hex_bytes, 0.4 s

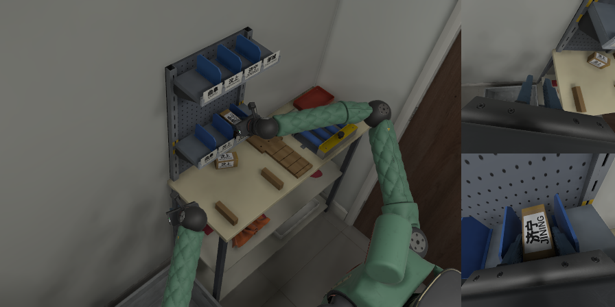R 117 1355 1315, -58 53 62, 73 0 69, 55. L -94 1409 904, -34 71 62, 88 0 48, 22. Base. Camera 1656, 6 76 64, 100 -8 0

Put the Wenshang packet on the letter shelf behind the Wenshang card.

83A8056F28008008007ED8017FF805800800800CBE800800800
